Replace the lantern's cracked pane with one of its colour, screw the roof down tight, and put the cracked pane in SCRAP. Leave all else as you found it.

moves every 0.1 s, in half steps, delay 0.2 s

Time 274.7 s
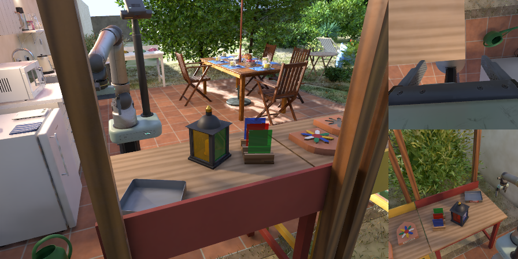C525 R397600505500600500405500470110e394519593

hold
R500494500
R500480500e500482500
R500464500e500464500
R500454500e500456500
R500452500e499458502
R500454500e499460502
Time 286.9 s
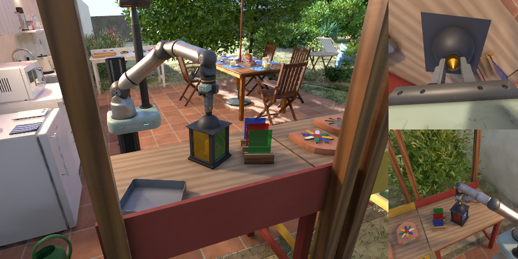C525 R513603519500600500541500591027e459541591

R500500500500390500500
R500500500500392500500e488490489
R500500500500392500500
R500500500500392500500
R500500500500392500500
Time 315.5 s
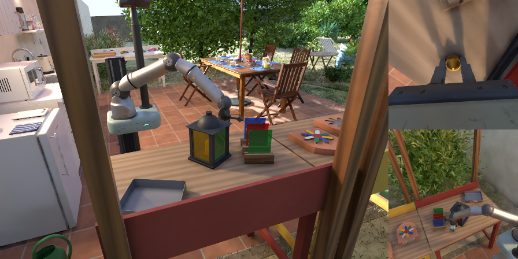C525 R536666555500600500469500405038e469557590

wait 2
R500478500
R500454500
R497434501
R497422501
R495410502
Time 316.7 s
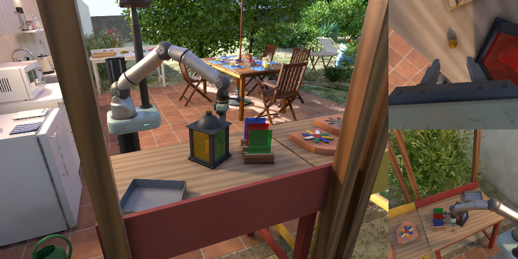C525 R533636555500600500469500405053e459540593

R457416474
R452422467
R448430456
R446440443
R446454434
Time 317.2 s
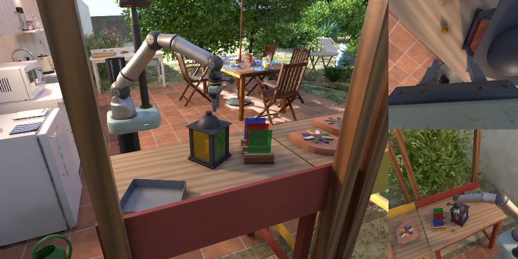C525 R522612550500600500469501405053e447527594

R447464428
R453478425
R462488429
R473496442
R483500458
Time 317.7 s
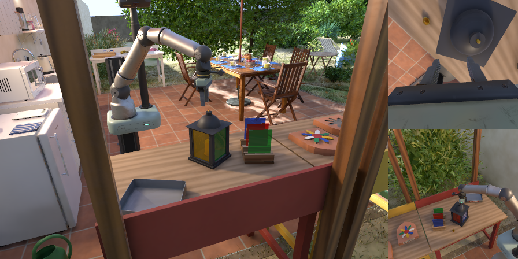C525 R508599532500600501469501405053e439522587

R494500477
R499500493
hold
hold
R513508496
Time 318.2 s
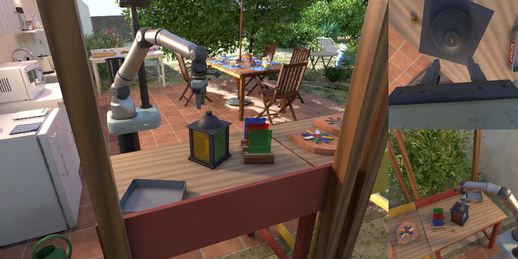C525 R503599522500600501469501405053e438524582

R529516492498502499495
R538522488
R537524489500500500500
R528524489
R516522495
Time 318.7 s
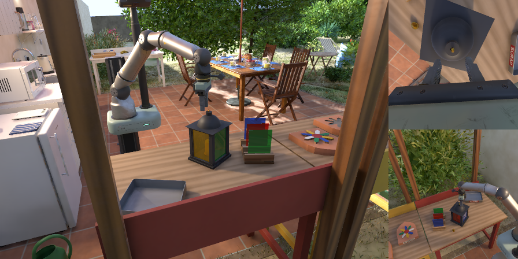C525 R509602520500600500469500405048e442528580

R507518499
R503516499e509506505
hold
hold
hold
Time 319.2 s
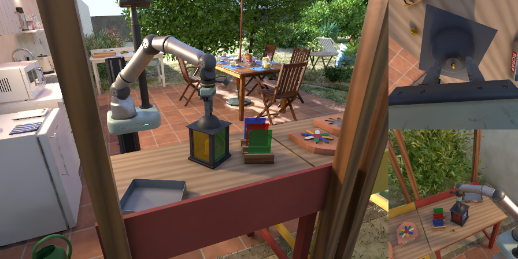C525 R513607519500600500469500405048e447532578

R500500500500500500460
R500500500500500500460
R500500500500500500460
R500500500500500500490
R500500500500500500490
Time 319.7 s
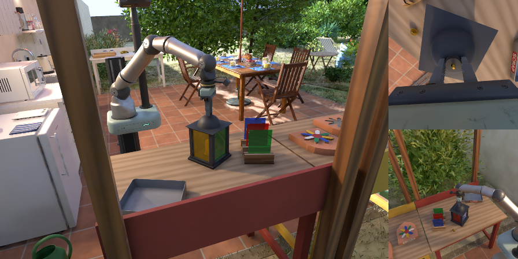C525 R513608519500600500469500405027e447532579

R500500500500500500490
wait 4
R500488500
R500474500
R500460500
R500446500
R500432500
R500422500
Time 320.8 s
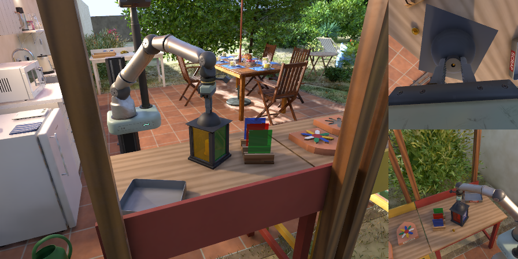C525 R513603519500600500469500405027e446532579

R500426500
R497436501
R482456504
R462474510500498500500
R437482513500494500500
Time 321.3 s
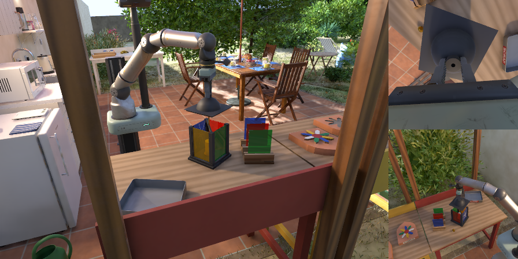C525 R513585519500600500469500405027e444530578

R418486517500488500500
R404494517500482500500
R396506515499476502500
R396522510499472502500
R401536506500472500500
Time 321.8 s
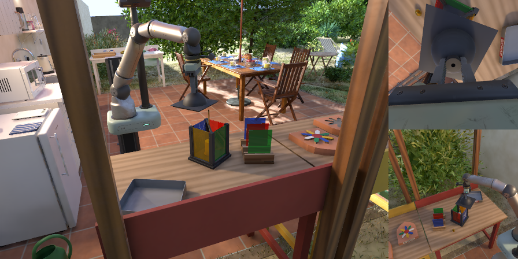C525 R494581522501600500478500403027e429517585

R413554499502472501500
R427572494502472501500e478492504
R442586491500470500500
R454590490500470500500
R462596487499472502500
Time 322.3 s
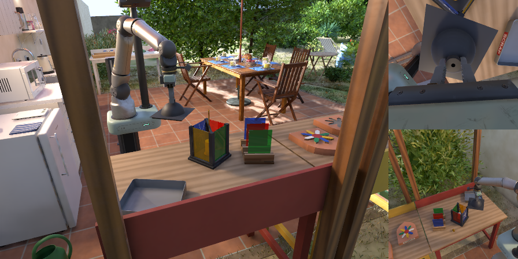C525 R469594523501600500505500400027e414509590

R471600487499472502500
R476602490500472500500
R480602490502474501500
R484598492502478501500
R488592494500482500500
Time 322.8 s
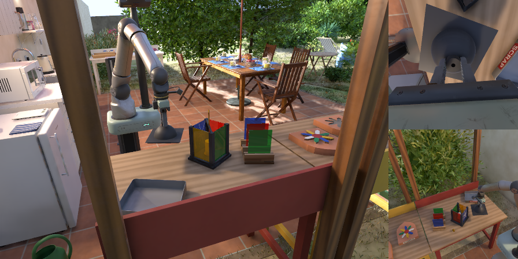C525 R459622520501600500533500406027e417512583

R490576497500490500500e531530466
R494560499500496500500
R497542501
R498526499
R500514500
